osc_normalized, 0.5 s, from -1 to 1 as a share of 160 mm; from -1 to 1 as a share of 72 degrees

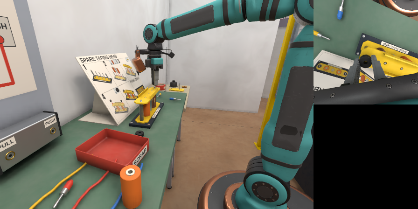R 552 -225 130, 0 0 -100, -52 85 0, 27. Camera 377 552 303, 19 -92 -35, -98 -21 0

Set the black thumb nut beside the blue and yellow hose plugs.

[-0.011, -0.372, -0.060, 0.001, -0.002, -0.554, 1.00]
